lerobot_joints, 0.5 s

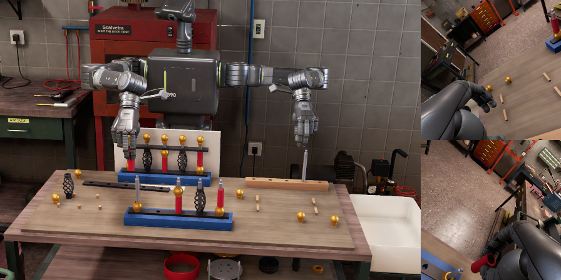R joints 99 14 -88 56 67 -69 46, 684 -79 1125, 5 0 -100, 100 0 5, 12, tips 15 31 124, 24 58 126, 6 59 125, -10 43 56, -22 42 51. L joints 102 99 -90 121 71 -65 37, 390 457 1087, 9 0 -100, -98 -17 -9, 44, tips 15 -17 125, 24 -77 126, 7 -76 125, -10 -40 66, -21 -39 59. Torso joints 341. Base. Camera 2193 250 1755, -93 -6 -35, -7 100 3
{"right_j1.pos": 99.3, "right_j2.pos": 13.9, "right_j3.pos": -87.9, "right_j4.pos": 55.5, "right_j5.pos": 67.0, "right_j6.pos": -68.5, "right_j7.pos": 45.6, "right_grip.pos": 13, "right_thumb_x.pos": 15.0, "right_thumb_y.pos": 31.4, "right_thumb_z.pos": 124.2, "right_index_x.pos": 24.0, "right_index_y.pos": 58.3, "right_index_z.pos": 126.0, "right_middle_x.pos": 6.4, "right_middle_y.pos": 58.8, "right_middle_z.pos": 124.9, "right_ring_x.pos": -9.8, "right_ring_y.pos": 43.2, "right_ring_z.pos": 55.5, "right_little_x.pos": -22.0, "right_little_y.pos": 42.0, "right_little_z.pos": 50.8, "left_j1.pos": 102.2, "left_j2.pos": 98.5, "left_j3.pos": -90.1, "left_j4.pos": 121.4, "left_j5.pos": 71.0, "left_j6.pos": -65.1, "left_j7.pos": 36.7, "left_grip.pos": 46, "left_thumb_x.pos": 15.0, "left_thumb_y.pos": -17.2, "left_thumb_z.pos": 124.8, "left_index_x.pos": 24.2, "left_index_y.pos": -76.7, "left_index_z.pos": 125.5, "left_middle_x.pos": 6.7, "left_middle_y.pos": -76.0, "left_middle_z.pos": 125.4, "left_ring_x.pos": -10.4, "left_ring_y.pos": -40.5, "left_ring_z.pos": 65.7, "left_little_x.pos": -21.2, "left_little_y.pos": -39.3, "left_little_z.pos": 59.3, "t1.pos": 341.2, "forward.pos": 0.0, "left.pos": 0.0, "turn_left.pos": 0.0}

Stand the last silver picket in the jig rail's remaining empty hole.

{"right_j1.pos": 99.0, "right_j2.pos": 13.9, "right_j3.pos": -88.0, "right_j4.pos": 55.6, "right_j5.pos": 66.9, "right_j6.pos": -68.3, "right_j7.pos": 45.7, "right_grip.pos": 0, "right_thumb_x.pos": 17.1, "right_thumb_y.pos": 43.3, "right_thumb_z.pos": 121.1, "right_index_x.pos": 22.0, "right_index_y.pos": 50.3, "right_index_z.pos": 123.0, "right_middle_x.pos": 6.0, "right_middle_y.pos": 53.6, "right_middle_z.pos": 123.0, "right_ring_x.pos": -9.9, "right_ring_y.pos": 43.4, "right_ring_z.pos": 55.3, "right_little_x.pos": -21.6, "right_little_y.pos": 41.6, "right_little_z.pos": 51.3, "left_j1.pos": 106.1, "left_j2.pos": 103.8, "left_j3.pos": -96.8, "left_j4.pos": 120.2, "left_j5.pos": 70.9, "left_j6.pos": -61.5, "left_j7.pos": 30.4, "left_grip.pos": 46, "left_thumb_x.pos": 15.1, "left_thumb_y.pos": -17.2, "left_thumb_z.pos": 124.8, "left_index_x.pos": 24.1, "left_index_y.pos": -76.4, "left_index_z.pos": 125.5, "left_middle_x.pos": 6.7, "left_middle_y.pos": -76.2, "left_middle_z.pos": 125.5, "left_ring_x.pos": -10.4, "left_ring_y.pos": -40.4, "left_ring_z.pos": 65.8, "left_little_x.pos": -21.5, "left_little_y.pos": -39.3, "left_little_z.pos": 58.6, "t1.pos": 344.0, "forward.pos": 0.0, "left.pos": 0.1, "turn_left.pos": 0.0}
